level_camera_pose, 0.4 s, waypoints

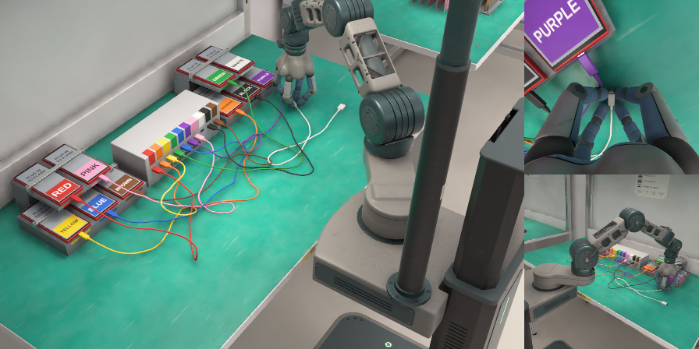R 90 1180 1750, 0 100 0, 93 0 -37, 24, tips 0 -21 158, 21 0 157, 0 22 157, -22 0 157. Base. Camera 1201, 0 64 77, 100 0 0
R522795687500600500593500463024t500500500i500500500m500500500r500500500 B500500500

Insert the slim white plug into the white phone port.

R522796687500600500593500463015t500505500i495500500m500495500r505500500
